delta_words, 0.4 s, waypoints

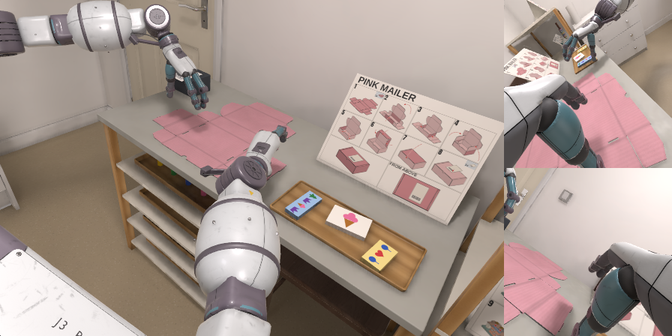R 93 545 765, 27 76 58, 31 -64 70, 119, tips 21 -14 152, 30 130 154, 6 130 155. L -182 516 1040, 7 100 -5, -78 9 61, 119, tips 21 14 152, 30 -130 154, 6 -130 154. Base. Camera 641, 5 60 80, 100 -9 0

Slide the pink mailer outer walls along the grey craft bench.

R left 30 up 20 away 66 tipaway 4 tipright 2t500500500i500500500 L right 0 B500500500
